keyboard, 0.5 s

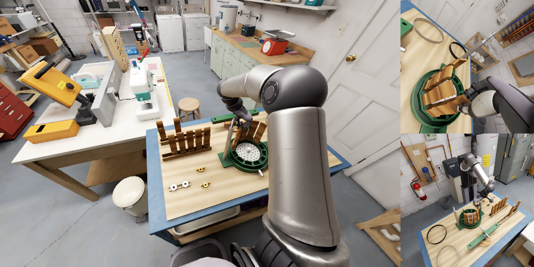R 182 435 441, -5 100 -2, 96 5 -28, 6, tips 13 30 105, 18 48 103, 4 49 106, -8 34 56. Base. Head -16 47. Camera 1500, 0 73 68, 100 0 0

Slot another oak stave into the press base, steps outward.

> d1 f15 x6
